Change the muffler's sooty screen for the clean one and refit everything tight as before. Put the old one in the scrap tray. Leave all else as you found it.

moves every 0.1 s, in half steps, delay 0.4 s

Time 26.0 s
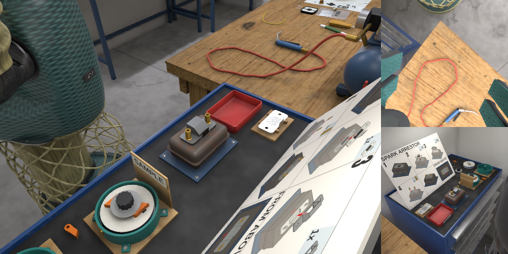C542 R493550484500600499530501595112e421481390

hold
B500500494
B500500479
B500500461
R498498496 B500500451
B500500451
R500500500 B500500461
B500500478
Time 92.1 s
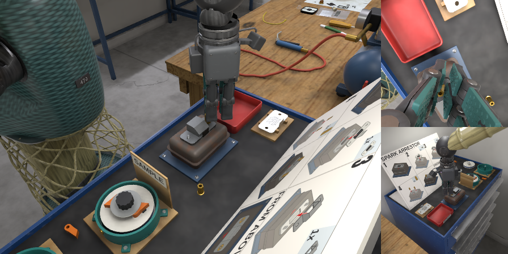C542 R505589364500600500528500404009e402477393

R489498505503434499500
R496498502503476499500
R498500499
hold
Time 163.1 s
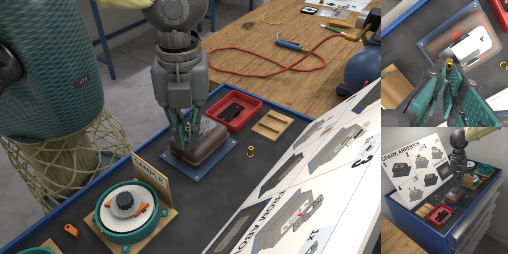C542 R490589346500600500599500487009e379485350

R497498501499518502510
R503498492501458503505
R511500488500410500500e482530413
R516502487500390500500e480542394
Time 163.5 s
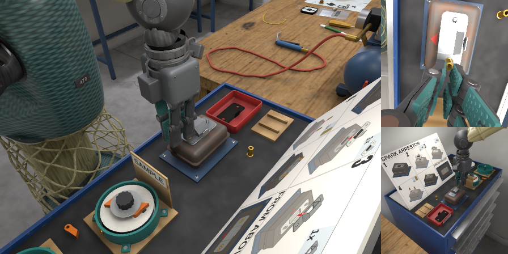C542 R486589348501600500557500418009e381475371

R518502488500388500500e486548396
R521500495500388500500e491550407
R519500501500404500486e496544424
R504500501500482500500e499508484
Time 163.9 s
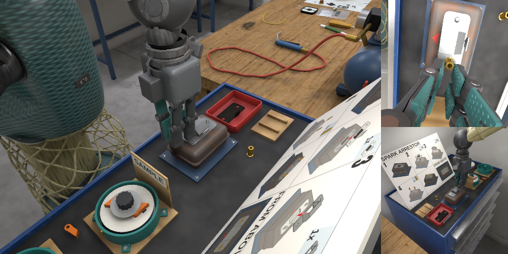C542 R487589348500600500575500433014e380477365

R488500504500566500500
R481500506498606499500e504452585
R482500509500614500500e509452596
R482500512500616500500e517456606
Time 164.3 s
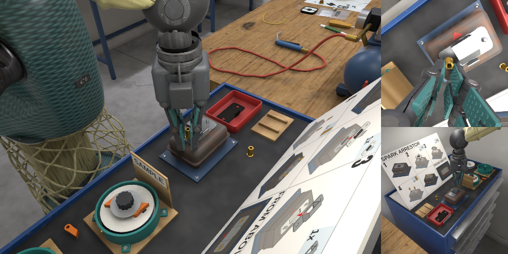C542 R491589346500600500600500507010e379488345

R487498515499608502500e522462605
R493498510499568502500e519478571
R499498502501518503510
R506500492502458501505
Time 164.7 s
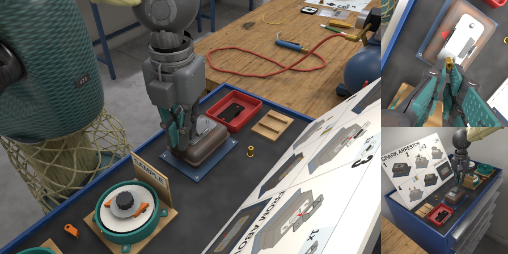C542 R487589347501600501579500439009e380477365

R512500486500410500500e481530414
R515500489498392499500e479540396
R518500491500388500500e485546398
R519500496500388500500e491550407
